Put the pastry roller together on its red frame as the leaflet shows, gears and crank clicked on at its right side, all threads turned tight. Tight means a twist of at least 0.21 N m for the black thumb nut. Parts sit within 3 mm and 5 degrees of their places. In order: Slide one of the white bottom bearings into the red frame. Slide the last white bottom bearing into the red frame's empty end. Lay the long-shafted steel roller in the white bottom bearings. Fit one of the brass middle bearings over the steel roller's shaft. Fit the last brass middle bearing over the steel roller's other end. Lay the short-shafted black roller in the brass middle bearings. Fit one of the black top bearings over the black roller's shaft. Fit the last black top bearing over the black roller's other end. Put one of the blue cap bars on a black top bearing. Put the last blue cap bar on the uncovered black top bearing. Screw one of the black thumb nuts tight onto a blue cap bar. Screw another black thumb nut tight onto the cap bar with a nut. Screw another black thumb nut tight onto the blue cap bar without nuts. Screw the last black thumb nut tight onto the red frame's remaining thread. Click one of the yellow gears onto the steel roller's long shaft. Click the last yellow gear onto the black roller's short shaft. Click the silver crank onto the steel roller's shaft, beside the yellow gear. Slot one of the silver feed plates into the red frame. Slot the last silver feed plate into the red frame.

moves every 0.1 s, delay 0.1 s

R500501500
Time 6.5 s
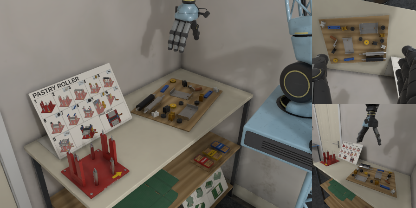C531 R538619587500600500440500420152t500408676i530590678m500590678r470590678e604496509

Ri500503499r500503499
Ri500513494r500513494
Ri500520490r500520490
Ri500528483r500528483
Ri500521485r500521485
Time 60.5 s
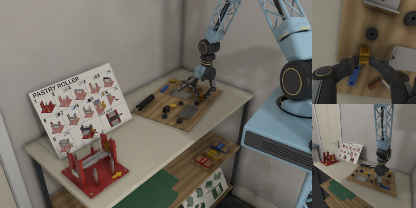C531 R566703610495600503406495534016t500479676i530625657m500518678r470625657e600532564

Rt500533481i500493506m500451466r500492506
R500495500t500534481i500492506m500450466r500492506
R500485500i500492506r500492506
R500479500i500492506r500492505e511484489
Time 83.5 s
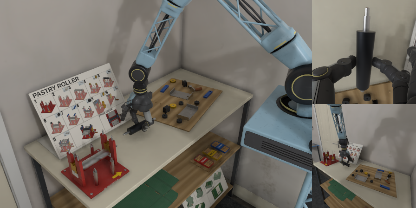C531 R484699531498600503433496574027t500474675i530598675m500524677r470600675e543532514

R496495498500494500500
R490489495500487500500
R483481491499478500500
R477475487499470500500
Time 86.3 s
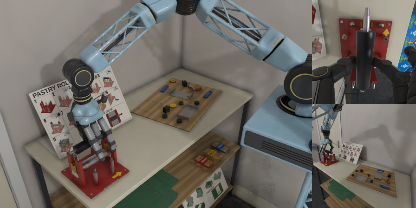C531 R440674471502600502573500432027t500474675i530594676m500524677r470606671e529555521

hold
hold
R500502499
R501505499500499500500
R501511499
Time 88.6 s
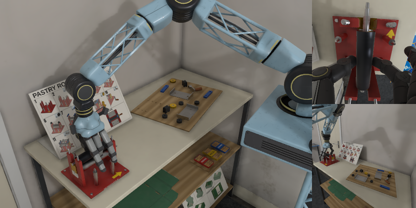C531 R440687471502600502573500432030t500473675i530594676m500526678r470604673e525561520

Rt500500499
R500501500t500497500i500504498m500502499r500502499
Rt500493500i500512494m500506499r500508495
Rt500491501i500516491m500507500r500512491
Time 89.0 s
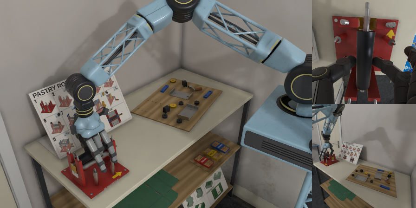C531 R440687471502600502573500432034t500471675i530595676m500528678r470607671e525561520

Rt500495501i500520488m500505501r500512491
R500500500m500502501
R500491500i500510493r500509493
R501479501i500508494r500505496e508489504
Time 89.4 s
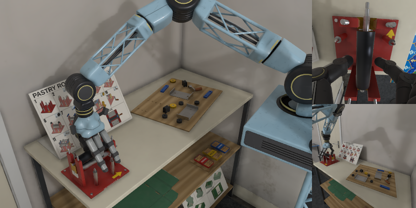C531 R440687471502600502573500432047t500464676i530616664m500534678r470618663e525561520

R503464504500502500500i500507495r500505496
R505457507500505500500t500502500i500505496m500498500r500503497
R505462507499507500500t500505500m500495500
R506473508500507499500m500495500
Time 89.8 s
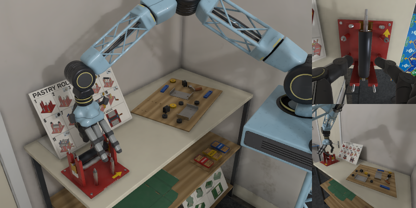C531 R441674472501600502571500430046t500464676i530624657m500534678r470623658e530553522

R506481511500508499500t500505500m500495500
R508484513500510499500t500504499i500499501m500493498r500499501
R515487522500517500500t500514496i500494505m500478493r500494505
R522493532499526500500t500502500i500499500m500498500r500501500
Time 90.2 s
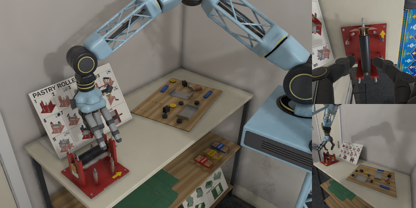C531 R444664476502600501562500421034t500470676i530625657m500527678r470624657e536546523

R529501543499535500500t500498501i500501499m500506502e530476518
R534508550499540500500
R537513555499543499500t500497501
R538513555499544500500
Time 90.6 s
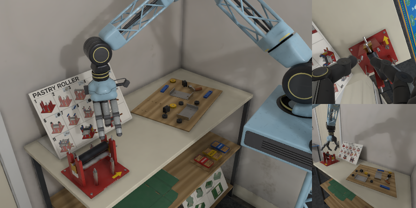C531 R455663493501600499519499402030t500472675i530624657m500525678r470624657e547536529

R537513555499545500500
R537512555499545500500
R537513555499544500500
R538513555500544500500e526485505
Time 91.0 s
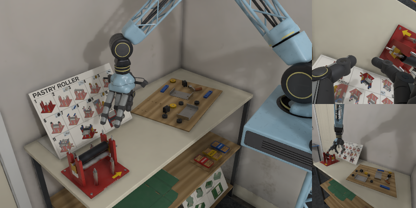C531 R471668516500600497455497411033t500471676i530624657m500527678r470625657e560527533

R538513554500544500500e523487504
R537513554500544500500e520488503
R537513555500544500500e517489502
R537513554501544500500e514492501
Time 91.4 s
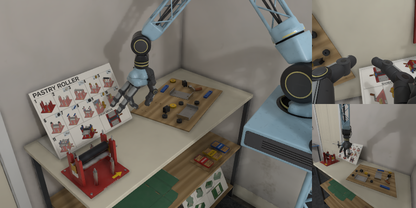C531 R487673539497600497410496456033t500471676i530624657m500527678r470625657e569522535

R537513555501545500500
R537515553501544500500
R535522551501541501500
R532530546501538500500
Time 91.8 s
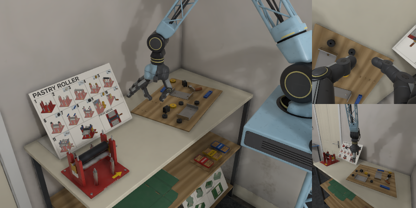C531 R503679562496600500402496520033t500471676i530624657m500527678r470625657e574520537

R526534538501531500500
R519533528501523500500
R512525518501515500500
R507517510501508500500
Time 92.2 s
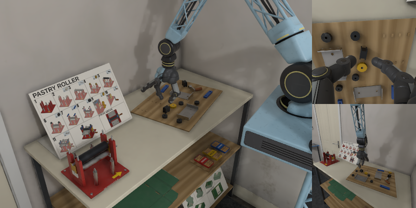C531 R515691578496600502422495563033t500471676i530624657m500527678r470625657e571526543

R503509505501503500500
hold
hold
hold
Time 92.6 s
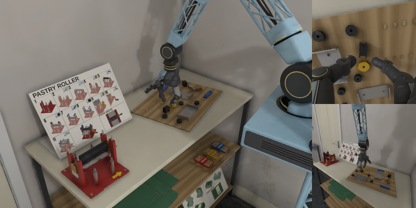C531 R517696581496600503427495569033t500471676i530624657m500527678r470625657e569529544

R500508498
R500516498501500499500
R500519499
R500515500t500501500m500499500
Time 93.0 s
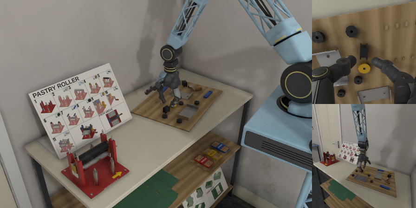C531 R517699581497600504427495568033t500471676i530624657m500527678r470625657e567531544

R501509499t500505500m500496500
R500505500
Rt500505500m500496500
R500502500t500505500m500496500
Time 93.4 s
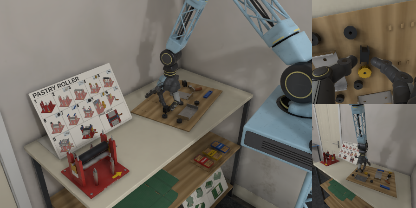C531 R517703581497600504427495568027t500474676i530624657m500524678r470625657e565533545

R501502500t500505500m500496500
Rt500504500m500496500
R500503500t500504500m500496500
Rt500505498m500492497r500499501
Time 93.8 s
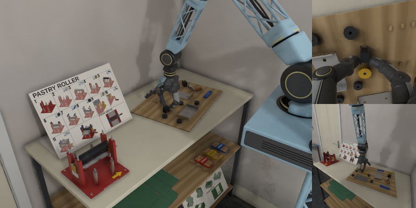C531 R517703581497600504427495568018t500479676i530624657m500520678r470625657e564534545

Rt500518492i500494505m500472487r500495505
R500499500t500530484i500493506m500455473r500493506
R500491500t500534481i500492506m500451468r500493506
R500482500i500492506m500451468r500492506
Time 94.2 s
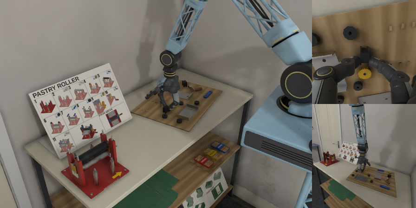C531 R517703581497600504427495568013t500482675i530620661m500518677r470621660e564534545

R500479500i500492506r500492506
R500483500i500492505r500492506
R499491500i500492505r500492505
R500497500i500492505r500492505
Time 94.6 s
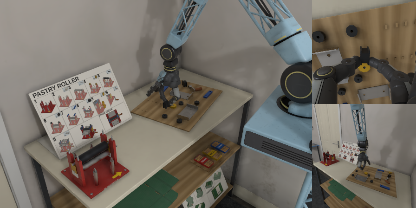C531 R517696581497600505427494568012t500482674i530611668m500518677r470612667e568529543

Ri500492505r500494504
R500501500i500492505r500493504
R499501498500499500500i500493503r500496502
R495498492500496500500
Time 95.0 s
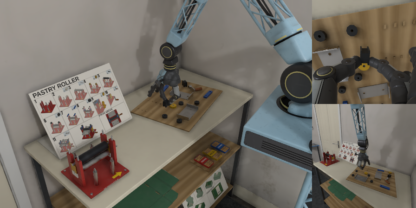C531 R517695581497600504427495568012t500482674i530601674m500518677r470603673e568528542

R490495485500493500500i500497501r500498501
R482490473500488500500i500498501r500497501
R475487464500483501500
R469483455500478501500
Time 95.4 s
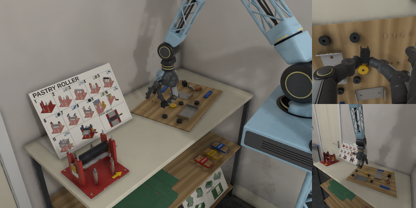C531 R513692575496600504420495560012t500482674i530596676m500518677r470599675e568526539

R467482450500476500500r500497501e498489482
R465481448500475500500
R464481448499475500500
R464481448499475500500
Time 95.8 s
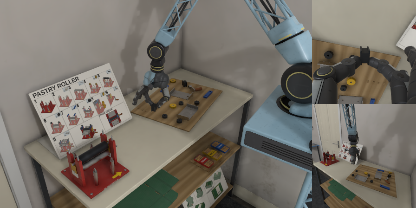C531 R499685555495600503405494531012t500482674i530595676m500518677r470596676e566522531

R464481448499475500500
R465481448500475501500
R465481448499475501500
R465481448499475500500
